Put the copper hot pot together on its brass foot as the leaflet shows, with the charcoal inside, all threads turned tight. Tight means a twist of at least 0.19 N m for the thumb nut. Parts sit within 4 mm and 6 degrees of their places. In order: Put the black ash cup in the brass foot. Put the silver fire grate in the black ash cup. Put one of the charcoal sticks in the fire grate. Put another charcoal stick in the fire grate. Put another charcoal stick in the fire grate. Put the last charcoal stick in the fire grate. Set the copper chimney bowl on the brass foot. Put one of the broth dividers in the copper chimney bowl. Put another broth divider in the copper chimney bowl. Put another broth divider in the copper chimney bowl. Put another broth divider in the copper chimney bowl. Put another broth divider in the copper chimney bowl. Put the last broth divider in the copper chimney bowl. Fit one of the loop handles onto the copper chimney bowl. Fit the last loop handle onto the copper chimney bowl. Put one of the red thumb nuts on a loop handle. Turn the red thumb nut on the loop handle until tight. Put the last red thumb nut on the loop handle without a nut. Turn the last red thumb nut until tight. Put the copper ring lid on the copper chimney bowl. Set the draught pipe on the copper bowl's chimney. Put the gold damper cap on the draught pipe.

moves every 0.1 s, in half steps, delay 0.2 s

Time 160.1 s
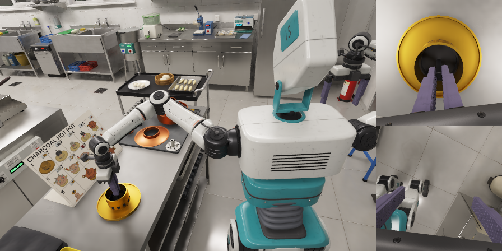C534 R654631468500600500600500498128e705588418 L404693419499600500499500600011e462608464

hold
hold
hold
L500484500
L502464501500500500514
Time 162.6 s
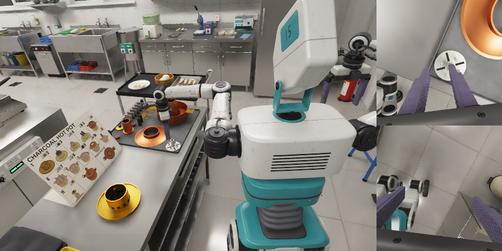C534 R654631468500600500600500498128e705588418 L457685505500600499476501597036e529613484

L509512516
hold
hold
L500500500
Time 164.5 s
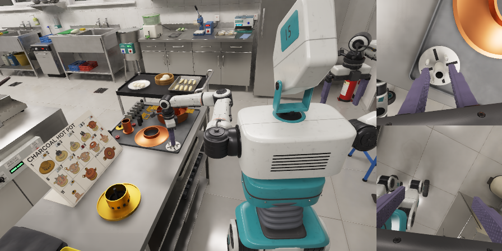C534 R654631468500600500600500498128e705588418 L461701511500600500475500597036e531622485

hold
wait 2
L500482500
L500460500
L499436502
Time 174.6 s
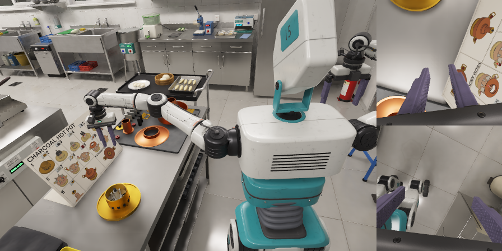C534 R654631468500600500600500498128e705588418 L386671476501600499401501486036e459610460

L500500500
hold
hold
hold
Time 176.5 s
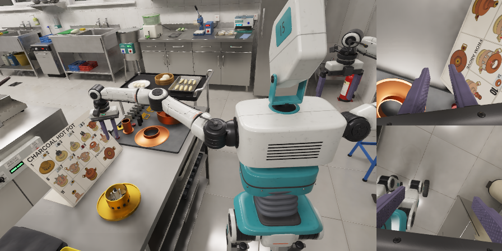C534 R655630483500600500600500497128e705588430 L386671493500600500402500483036e459610473

B557500498
B561500498
B564500498
B567500498
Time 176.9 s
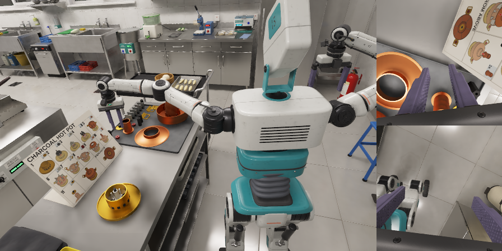C534 R656630506500600500600500497128e706588452 L387671518500600500401500483036e460610496

B570500497
B571499497
B571499497
B571500497
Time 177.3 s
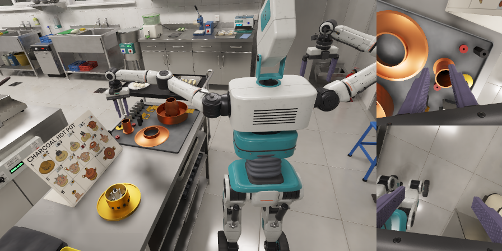C534 R657630535500600500600500496128e707588480 L389671549500600500401500484036e461610526

B571500497
B570500498
B567500498
B563500498
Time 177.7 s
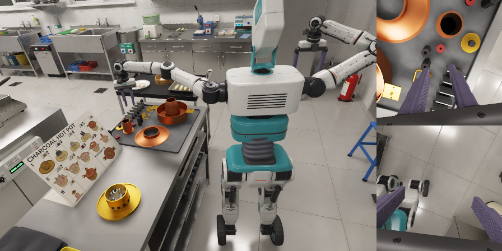C534 R659630566500600500600500495128e708588510 L391671582500600500401500485036e463610559

B560500498
B556500498
B551500498
B545500498
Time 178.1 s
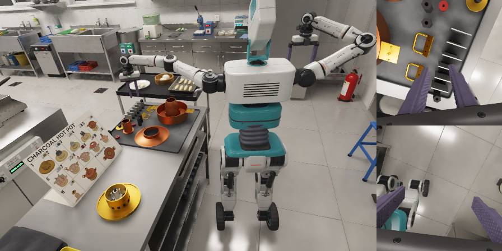C534 R661631593500600500600500495128e710588538 L393671611500600500401500485036e465610588

B539500498
B533500499
B527500499
B520500499
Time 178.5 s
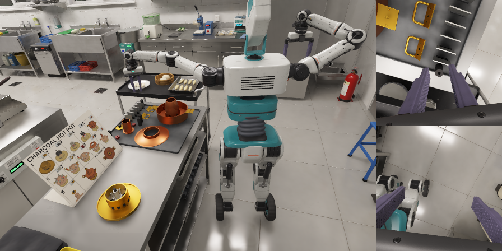C534 R663631611500600500600500494128e711588557 L394671631500600500401500486036e467610609

B512500499
B505500500
hold
hold
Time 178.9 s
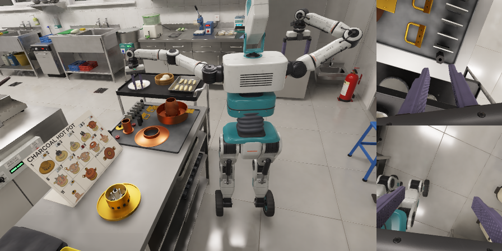C534 R663631619500600500600500494128e712588566 L395671639500600500401500486036e467610618

hold
hold
L500514500500500500494
L499528502
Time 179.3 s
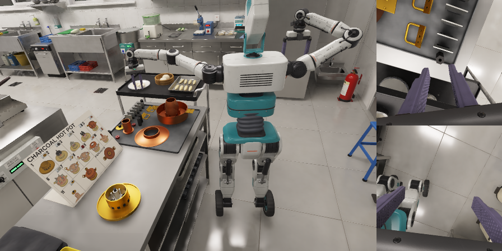C534 R663631619500600500600500494128e712588566 L395671639500600500401500486036e467610618

L498544503
L496556502500502500500
L497562501
L499562502
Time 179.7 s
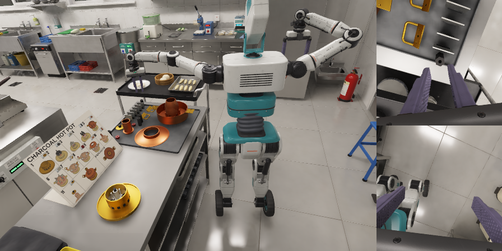C534 R663631619500600500600500494128e712588566 L395678639500600500401500486030e467613619

L498554503
L498544503
L500534500
L500524500
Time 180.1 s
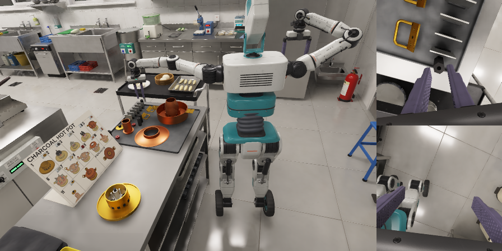C534 R663631619500600500600500494128e712588566 L394691639500600500401500487030e467620619

L500512500
hold
hold
L500500500500500500470
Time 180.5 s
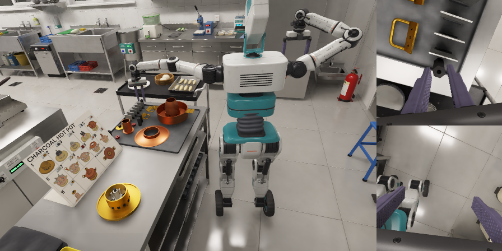C534 R663631619500600500600500494128e712588566 L394695639500600500401500487030e467622619

hold
hold
hold
hold
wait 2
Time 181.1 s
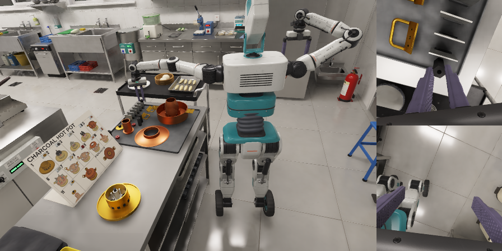C534 R663631619500600500600500494128e712588566 L394695639500600500401500487021e467622619

hold
L500482500
L500460500
L502438501
L501424498
L506422484500502500500
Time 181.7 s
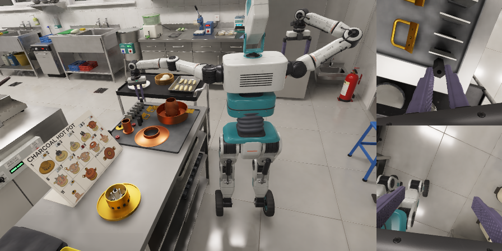C534 R663631619500600500600500494128e712588566 L394691639500600500401500487021e467620619

L509430465
L518452435500502500500
L526476404498504499500
L530488388498506499500
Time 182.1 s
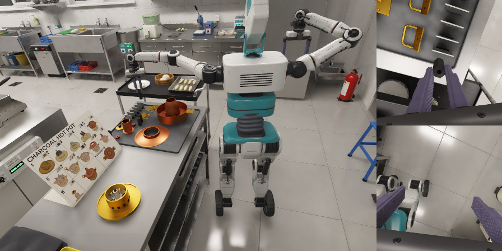C534 R663631619500600500600500494128e712588566 L395675636499600501401499488021e469611620

L532490381
L532490377497504498500
L532490377497506498500
L532492377498506499500
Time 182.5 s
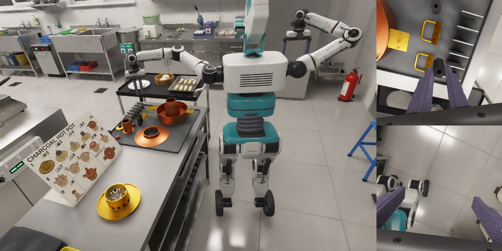C534 R663631619500600500600500494128e712588567 L402671613499600501400499491021e476606625

L531492376498506499500
L531490376
L531490379498504499500
L531490379497506501500
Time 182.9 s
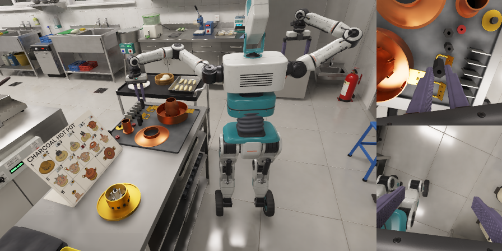C534 R663631619500600500600500494128e712588566 L409668587500600501400500495021e475602623

L530490380497506501500
L528492391498504499500
L526494404
L519494429498502499500
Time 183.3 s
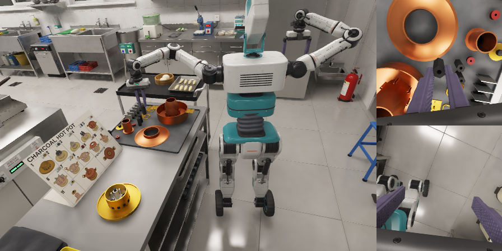C534 R663631619500600500600500494128e712588566 L416666560499600500400499499021e468600615

L511496455
L506498477
hold
hold
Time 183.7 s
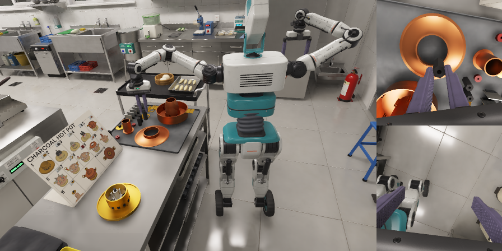C534 R663631619500600500600500494128e712588566 L421665544500600500400500501021e461599607

hold
L500500500 B497500498
B490500491
B479500481
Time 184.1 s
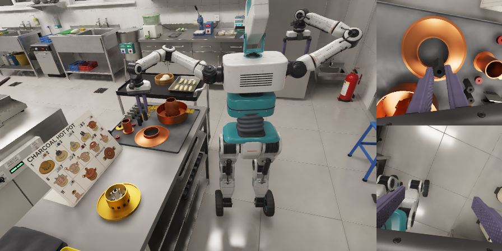C534 R663631619500600500600500494128e712588566 L421665543500600500400500501021e461599607

L501500498502502501500 B468501470
R502498494 B457502460
L498500499 B448502452
L498500499 B442503446
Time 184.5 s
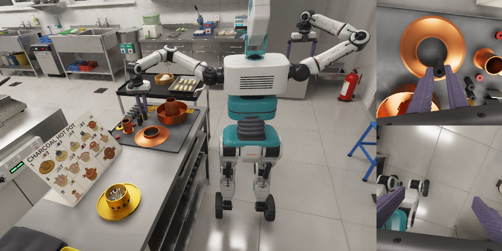C534 R667631603500600500599500487128e712588551 L420665544500600500400500508021e464599605

L500500500 B438503442
B435504440
B435504439
B437504441
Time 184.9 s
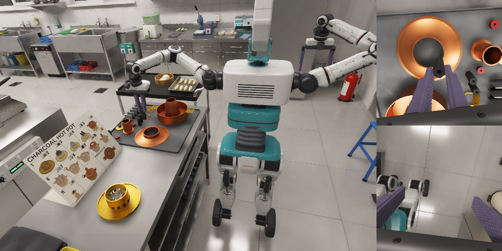C534 R671631562500600500596500471128e707588506 L418665546500600500403500525021e471599599

B441503445
B447502450
B455502457
B464501466
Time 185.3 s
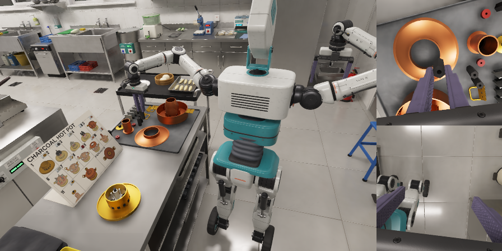C534 R668630519500600501589501454128e693588457 L416665547500600500409500541021e478599590

L500500500 B475501476
B486500487
R501502506 L500500500 B496500498
B500500509
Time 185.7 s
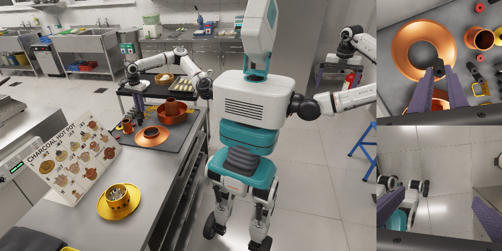C534 R663630496500600501584501446128e681588429 L415665548500600501413500550021e481599585

B501500521
B500500533
L499500497 B500500543
R499500502 L498500499500498500500 B499500552
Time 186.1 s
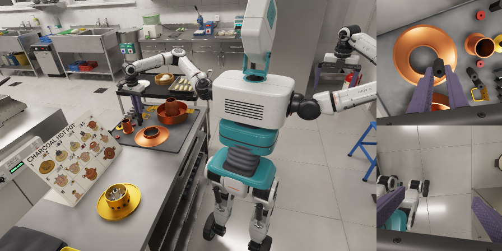C534 R662631501500600500586500450128e681588431 L412665543500600500411500546021e478599582

L498500499 B499500560
B500500567
B500500573
L500500500 B500500576
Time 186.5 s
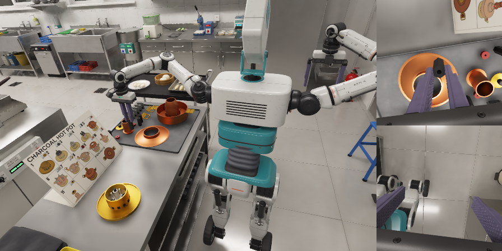C534 R656631518500600500594500465128e686588451 L402665517500600500405500530021e462599568

B500500577
B500500577
B500500576
B500500572
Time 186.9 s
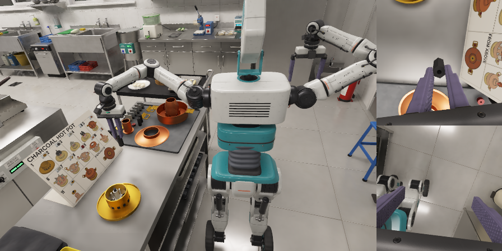C534 R644631540500600500599500487128e689588481 L397665480500600500400500507021e443599544

B500500567
B500500560
B500500551
L502500501 B500500541
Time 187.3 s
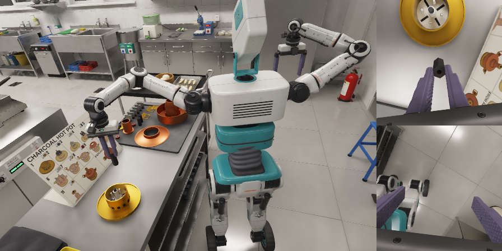C534 R628631557500600500600500509128e684588509 L399665446500600500401500486021e430599517

L501500503 B500500531
B500500520
B500500509
R503500499 L499500502
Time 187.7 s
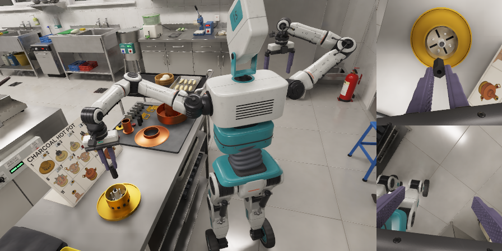C534 R619631564500600500598500519128e679588526 L404665429500600500403500475021e426599500

hold
hold
hold
L499512497
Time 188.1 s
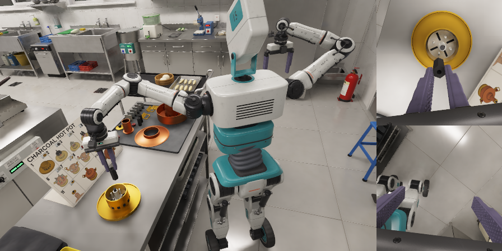C534 R618631565500600500598500521128e678588527 L404665427500600500403500474021e426599499

L501526496
L502536494
L501540496
L499540497500500500500
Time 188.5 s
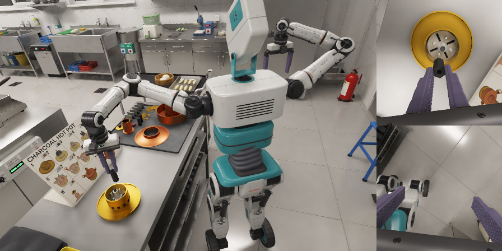C534 R618631565500600500598500521128e678588527 L404668426500600500404500474021e425600498

L500538500
L500534500
L500528500
L500516500
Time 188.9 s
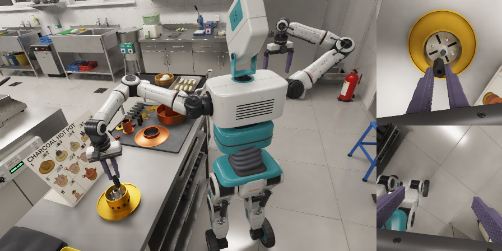C534 R617631565500600500598500521128e678588527 L404676426500600500404500474021e425601497

hold
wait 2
L500504500
L500508500
L500510500
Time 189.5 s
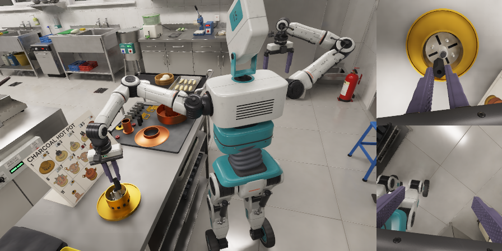C534 R618631565500600500598500521128e678588527 L404680426500600500404500474021e424602497

L500510500
L500512500
L500512500
L500512500
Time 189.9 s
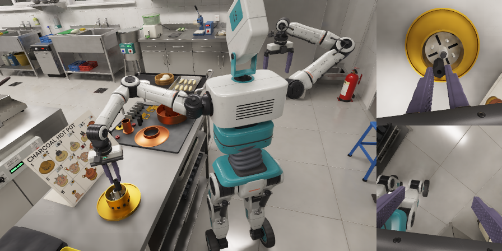C534 R617631565500600500598500521128e678588527 L404682426500600500404500474021e424602497

L500510500
L500510500
L500512500
L500512500
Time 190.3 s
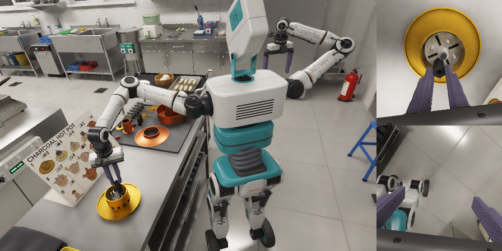C534 R617631565500600500598500521128e678588527 L404685426500600500404500474021e424603496

L500510500
L500510500
hold
L500504500
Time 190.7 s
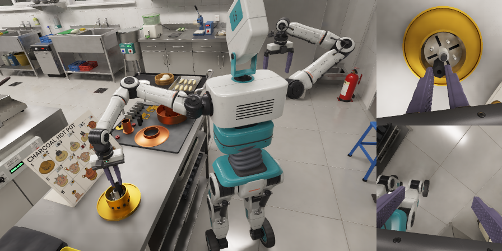C534 R617631565500600500598500521128e678588527 L404687426500600500404500474021e424603496

hold
hold
L500500500
hold
hold
hold
L500500500500500500510
L500500500500500500507
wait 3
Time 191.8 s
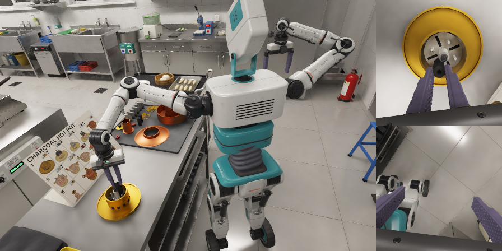C534 R618631565500600500598500521128e678588527 L404688426500600500404500474021e424603496

hold
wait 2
L500484500
L499468504501500498507
L498458528
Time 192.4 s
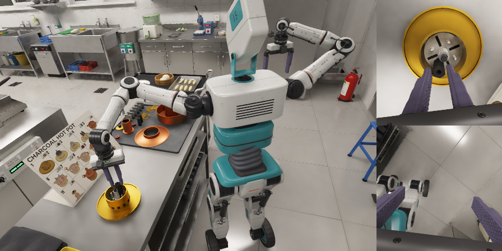C534 R618631565500600500598500521128e678588527 L404688426500600500404500474028e424603496

L499458555500498500500
L500472589
L500490614
L501500624
